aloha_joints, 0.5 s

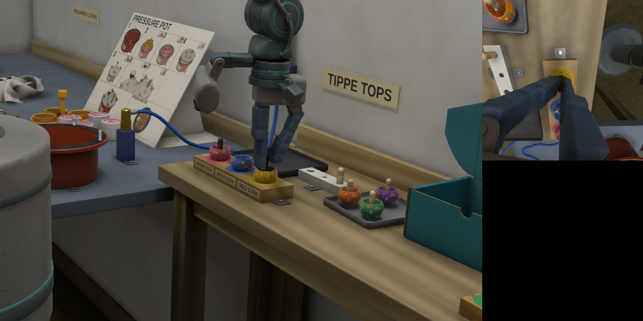R joints 21 42 107 0 32 -74, 527 -190 61, 0 1 -100, -80 60 1, 7. Torso joints 255. Camera -554 -955 442, 77 58 -28, 61 -79 5
[0.368, 0.725, 1.860, 0.008, 0.560, -1.298, 0.08, 0.255]

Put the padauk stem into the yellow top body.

[0.368, 0.702, 1.865, 0.007, 0.579, -1.296, 0.21, 0.255]
